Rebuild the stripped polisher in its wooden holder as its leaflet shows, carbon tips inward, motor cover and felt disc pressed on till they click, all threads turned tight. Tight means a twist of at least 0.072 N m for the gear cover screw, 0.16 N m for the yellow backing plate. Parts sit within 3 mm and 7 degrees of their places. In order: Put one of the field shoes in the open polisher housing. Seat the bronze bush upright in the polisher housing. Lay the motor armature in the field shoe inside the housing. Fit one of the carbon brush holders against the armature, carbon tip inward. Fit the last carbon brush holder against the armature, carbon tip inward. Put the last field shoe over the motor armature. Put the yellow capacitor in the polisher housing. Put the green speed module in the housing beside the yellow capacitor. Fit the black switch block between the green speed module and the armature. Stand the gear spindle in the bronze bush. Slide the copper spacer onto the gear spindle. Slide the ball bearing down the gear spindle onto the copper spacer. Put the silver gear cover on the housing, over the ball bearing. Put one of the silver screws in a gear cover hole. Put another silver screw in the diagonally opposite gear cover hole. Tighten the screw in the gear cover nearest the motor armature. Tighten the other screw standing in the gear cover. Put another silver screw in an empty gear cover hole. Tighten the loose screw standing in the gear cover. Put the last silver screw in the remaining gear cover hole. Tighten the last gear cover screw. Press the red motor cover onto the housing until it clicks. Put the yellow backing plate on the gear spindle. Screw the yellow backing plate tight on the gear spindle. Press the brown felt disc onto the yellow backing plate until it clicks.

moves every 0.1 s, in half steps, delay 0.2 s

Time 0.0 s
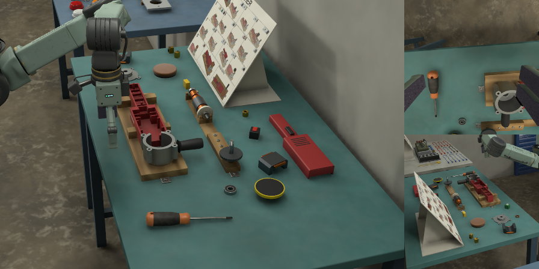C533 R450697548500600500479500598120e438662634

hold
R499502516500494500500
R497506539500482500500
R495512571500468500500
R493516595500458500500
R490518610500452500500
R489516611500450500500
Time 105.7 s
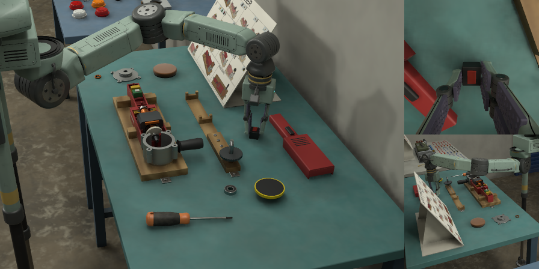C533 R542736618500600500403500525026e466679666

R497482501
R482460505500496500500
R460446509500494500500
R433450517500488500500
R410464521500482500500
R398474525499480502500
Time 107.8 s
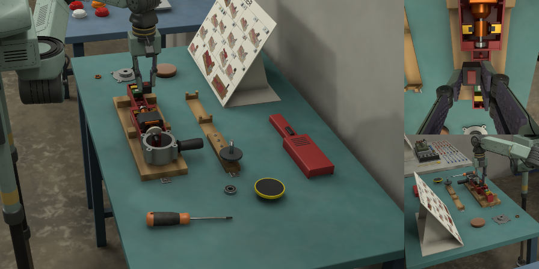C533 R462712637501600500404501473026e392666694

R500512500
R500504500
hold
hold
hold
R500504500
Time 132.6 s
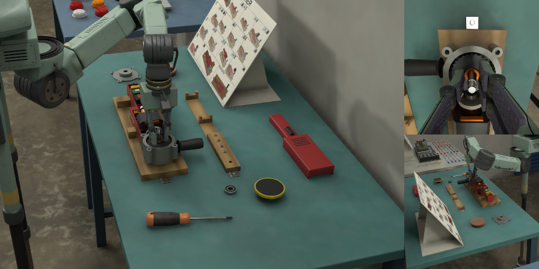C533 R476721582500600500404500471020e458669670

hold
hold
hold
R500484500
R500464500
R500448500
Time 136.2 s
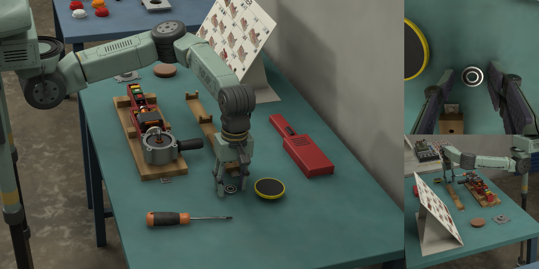C533 R522739554500600500404500471047e482679635

hold
hold
hold
hold
hold
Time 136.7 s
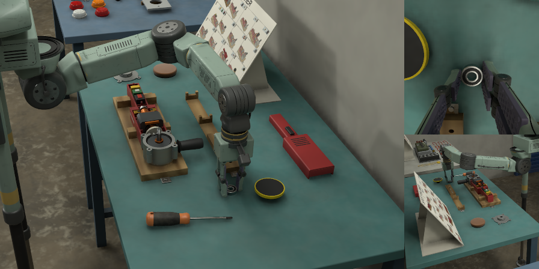C533 R522739554500600500404500471030e482679635

hold
R500492500
R497480501
R487452508
R470432518
R446424533
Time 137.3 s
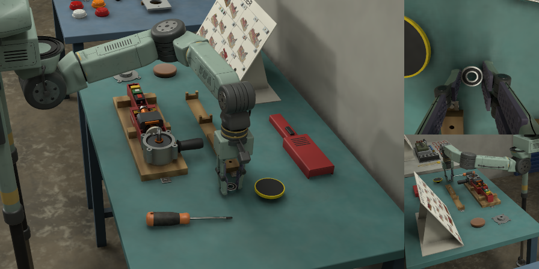C533 R522736554500600500404500471030e481679635

R425428543
R417436547
R414436550
R414438550
R413440552e454476556
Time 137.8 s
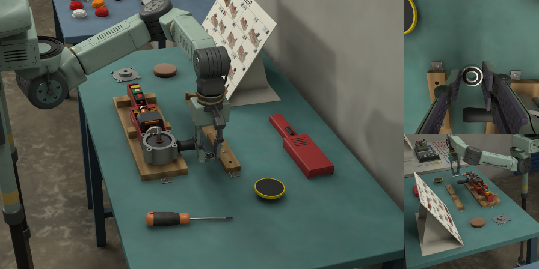C533 R505718564501600500404501471030e474669647

R409450554
R411464553
R417484547
R430504539
R460516523
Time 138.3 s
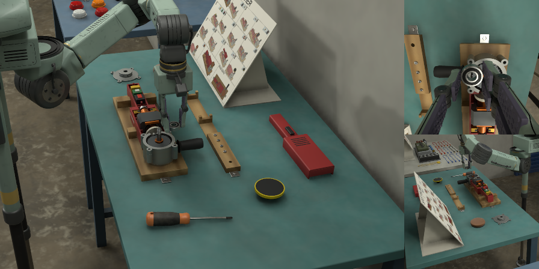C533 R483705577501600500404501471030e461662662

R484520509
hold
R501506498
hold
hold
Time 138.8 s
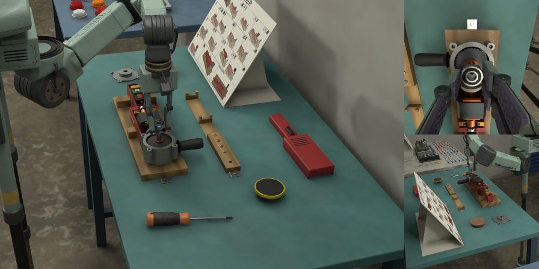C533 R476709581500600500404500471030e456664668

hold
R499502502
R499504502
R500508500
R500510500
R500512500
R500510500
R500510500
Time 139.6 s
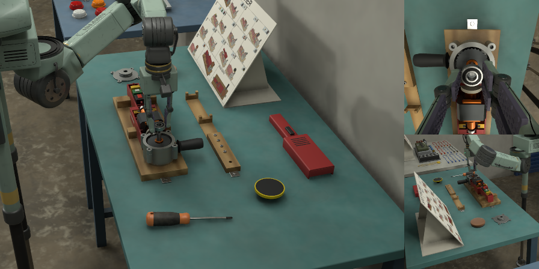C533 R476710582500600500404500471030e456665669

R500510500
R500510500
R500510500
R500512500
R500512500
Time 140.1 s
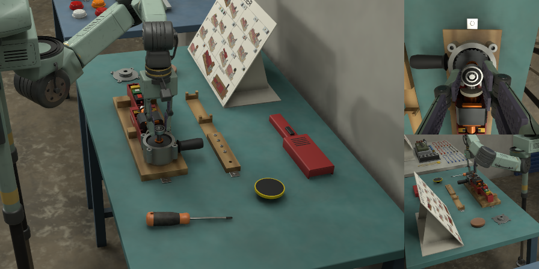C533 R476713582500600500404500471030e457666669

R500510500
R500510500
R500510500
R500510500
R500510500
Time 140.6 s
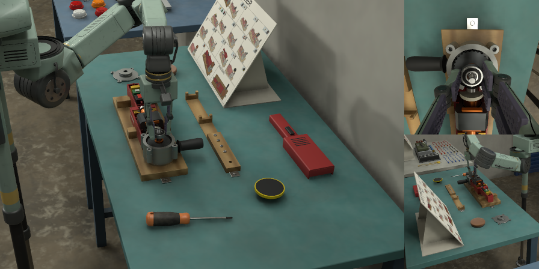C533 R476716582500600500404500471030e457667669

R500510500
R500510500
R500510500
hold
R500500500
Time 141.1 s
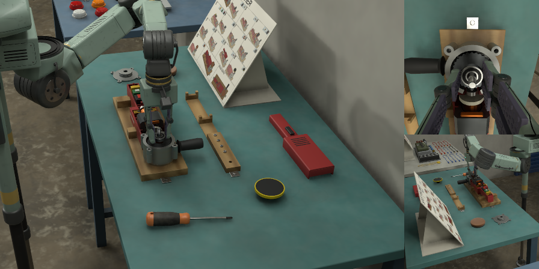C533 R476719582500600500404500471030e457668670

hold
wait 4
R500500500500500500510
R500500500500500500509
hold
hold
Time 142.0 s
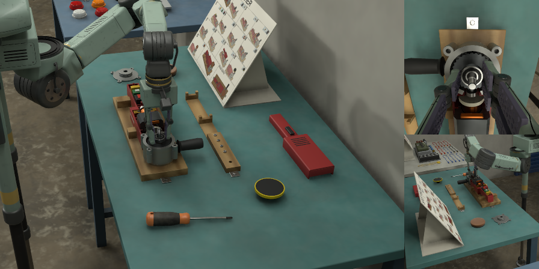C533 R476719582500600500404500471031e457668670

hold
hold
R500480500
R499458502
R496436509
R493432524500500500523
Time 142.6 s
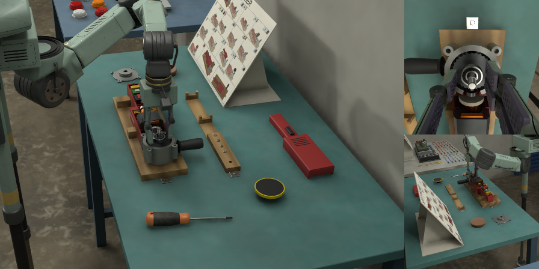C533 R476718582500600500404500471039e457668670

R485456557
R476488588
R471506606
R470512608e396524574
R469514605e385516565
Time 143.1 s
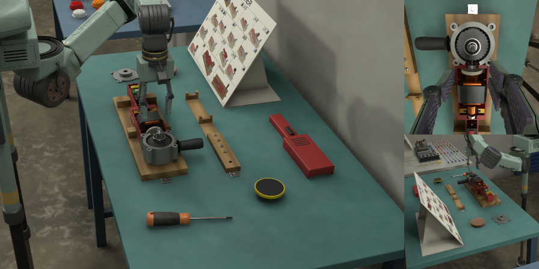C533 R473706592501600499404500471054e448666677

R468514607e372508555
R468514607e366506544
R469512605e365504531
R469512605e364502518
R470514608e363498505
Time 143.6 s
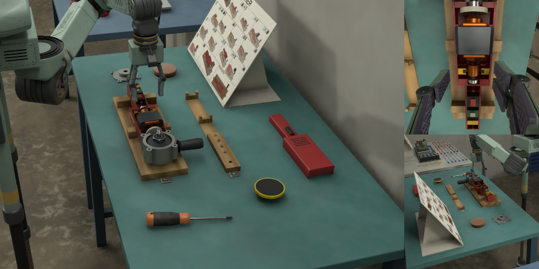C533 R465709620501600499404500471062e418672694

R471514606e375498494
R470512603e384496486
R469512605e398504483
R470514608e404502478
R472518604e421504477
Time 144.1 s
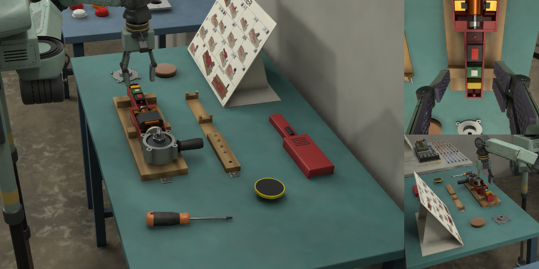C533 R458712647500600499404500471062e384673695

R472522604e427494472
R471530602e437504476
R471534599
R474538598
R475540597e469506486
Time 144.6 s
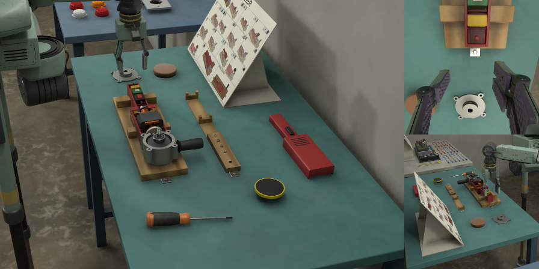C533 R450718674500600499404500471062e362674689

R475538592e472494484
R474534587
R482528568
R488522550
R496512527
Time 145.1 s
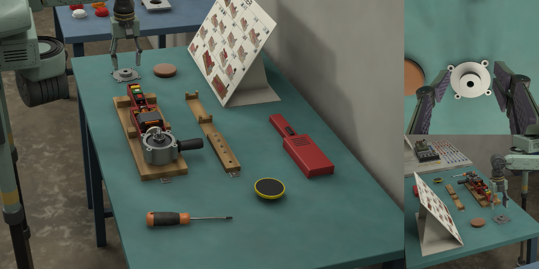C533 R443727698500600499404500471062e354679687

R499504509
hold
hold
R503518499
R503538499
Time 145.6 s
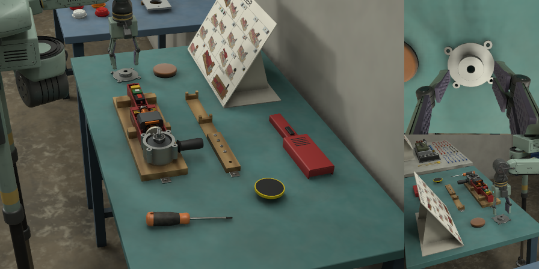C533 R441730705500600499404500471062e353681687

R503540499
R500530500
R500514500
hold
hold
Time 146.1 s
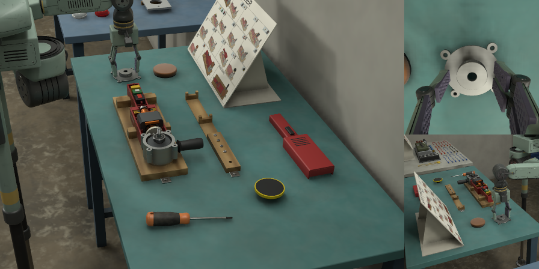C533 R441737705500600499404500471062e353684687

R500500500502500501468
hold
R500500500500500500500
hold
hold
hold
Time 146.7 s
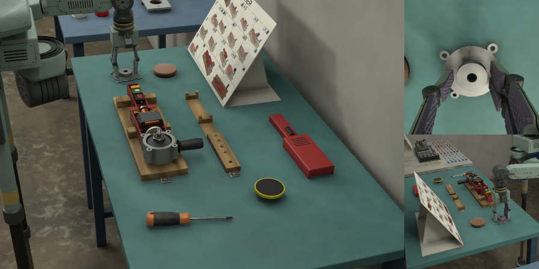C533 R441738705500600500404500471048e353684687

hold
hold
hold
hold
R500492500
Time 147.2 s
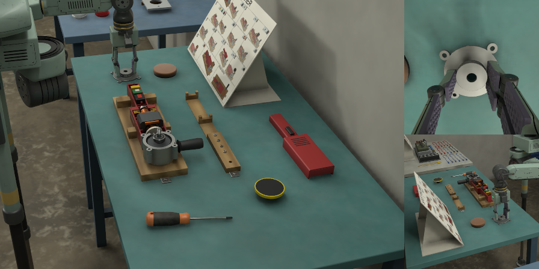C533 R441738705500600500404500471042e353684687

R501480498
R504454483
R510434464
R518428435500502500500
R526438413500504500500
R528448403499504502500
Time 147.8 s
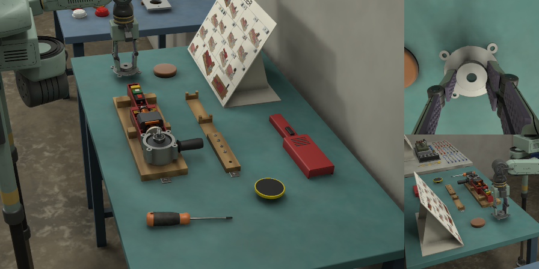C533 R442729702500600500404500471042e354680687

R529448398499504502500
R529454398497504501500
R529462394498504499500e539454500
R531474391498504499500e549458502
R533480389497504501500e567484519
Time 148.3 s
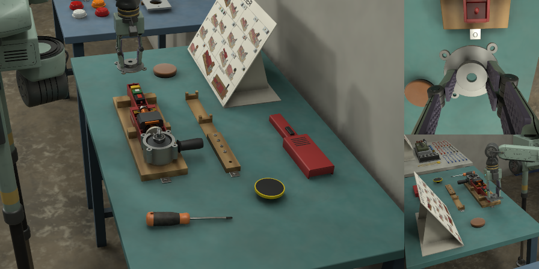C533 R449715678500600501403500474042e361669687

R534484387497504501500e580494525
R533486389497504501500e591500526
R532486386498504499500e601488516
R532486386498504499500e614494515
R533488389498504499500e615484502
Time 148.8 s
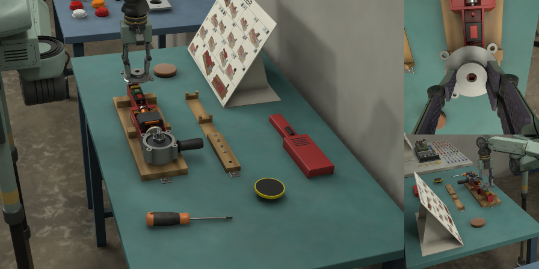C533 R457710650500600501403500477042e378663690

R533488389497504501500e625488494
R532486386497504501500e637492485
R532486386498506499500e641496475
R533488389e638498461
R533488389498504499500e639502450
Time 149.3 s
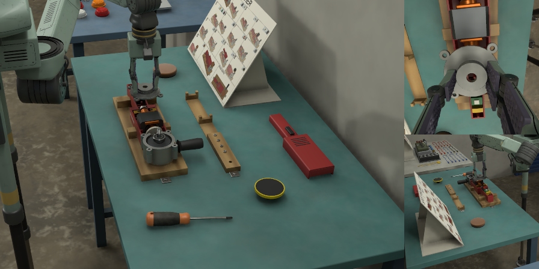C533 R465706620499600500402500481042e410659690

R534490387e635504437
R533494392498504499500e628512430
R527504404498504499500e601508434
R523514421e580514443
R512518457e550524469
